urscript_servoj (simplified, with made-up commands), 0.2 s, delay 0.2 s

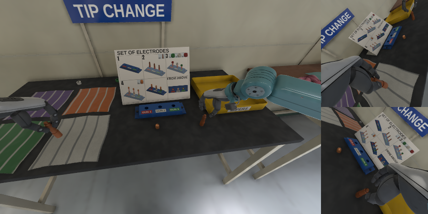R joints 91 61 -79 114 68 -61 31, 539 -230 101, 0 0 -100, 90 44 0, 33, tips 15 23 124, 21 71 125, 4 71 125. L joints 26 67 12 130 79 -89 14, 431 342 167, 0 0 -100, -92 39 0, 7, tips 15 -35 124, 21 -57 125, 4 -57 126. Torso joints 226. Base. Head -3 43. Camera 185 -4 465, 73 -4 -68, -5 -100 0
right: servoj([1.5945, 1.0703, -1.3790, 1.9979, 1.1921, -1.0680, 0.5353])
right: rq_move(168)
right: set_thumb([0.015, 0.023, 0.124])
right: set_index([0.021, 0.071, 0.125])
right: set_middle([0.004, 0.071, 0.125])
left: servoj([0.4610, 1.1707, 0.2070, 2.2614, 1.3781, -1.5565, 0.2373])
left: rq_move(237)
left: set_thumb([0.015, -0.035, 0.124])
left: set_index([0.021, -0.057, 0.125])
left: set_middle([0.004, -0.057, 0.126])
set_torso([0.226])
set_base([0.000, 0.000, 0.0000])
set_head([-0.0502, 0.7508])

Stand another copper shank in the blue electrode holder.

right: servoj([1.5827, 1.0698, -1.3850, 1.9964, 1.1792, -1.0554, 0.5384])
left: servoj([0.7778, 1.0747, -0.1582, 2.2309, 1.2610, -1.5749, 0.3158])
left: rq_move(255)
left: set_thumb([0.017, -0.052, 0.118])
left: set_index([0.020, -0.048, 0.121])
left: set_middle([0.005, -0.050, 0.122])
